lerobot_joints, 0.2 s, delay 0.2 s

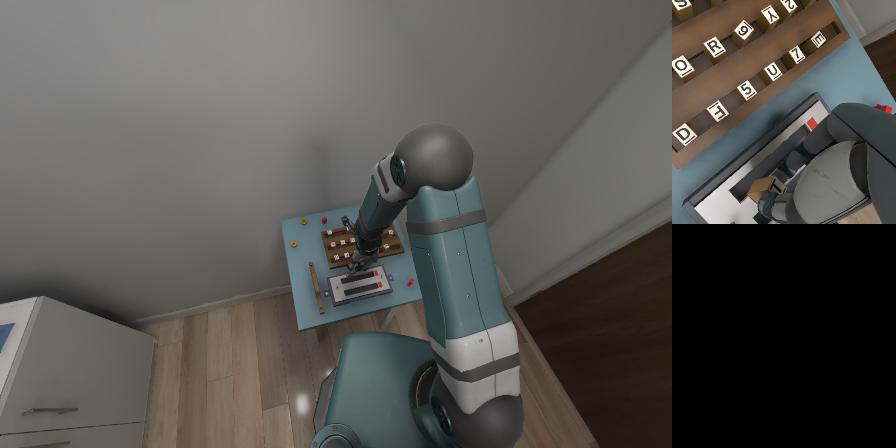R joints -30 45 120 20 83, 375 227 87, -43 44 -79, 45 -66 -61, 3, tips 15 33 124, 16 57 126, 6 46 63. Torso joints 760. Base. Head 14 56. Camera 8 191 899, 54 14 -83, 25 -97 0
{"j1.pos": -30.5, "j2.pos": 45.5, "j3.pos": 119.6, "j4.pos": 19.8, "j5.pos": 82.6, "grip.pos": 3, "thumb_x.pos": 15.1, "thumb_y.pos": 33.1, "thumb_z.pos": 124.0, "index_x.pos": 15.8, "index_y.pos": 57.2, "index_z.pos": 125.7, "middle_x.pos": 6.4, "middle_y.pos": 45.6, "middle_z.pos": 62.9, "t1.pos": 759.9, "forward.pos": 0.0, "left.pos": 0.0, "turn_left.pos": 0.0, "pan.pos": 14.4, "tilt.pos": 56.1}

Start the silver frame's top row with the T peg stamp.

{"j1.pos": -32.0, "j2.pos": 49.9, "j3.pos": 117.6, "j4.pos": 19.2, "j5.pos": 87.7, "grip.pos": 0, "thumb_x.pos": 17.1, "thumb_y.pos": 50.6, "thumb_z.pos": 118.3, "index_x.pos": 19.0, "index_y.pos": 39.2, "index_z.pos": 118.7, "middle_x.pos": 6.4, "middle_y.pos": 45.5, "middle_z.pos": 62.7, "t1.pos": 759.9, "forward.pos": 0.0, "left.pos": 0.0, "turn_left.pos": 0.0, "pan.pos": 14.4, "tilt.pos": 56.1}
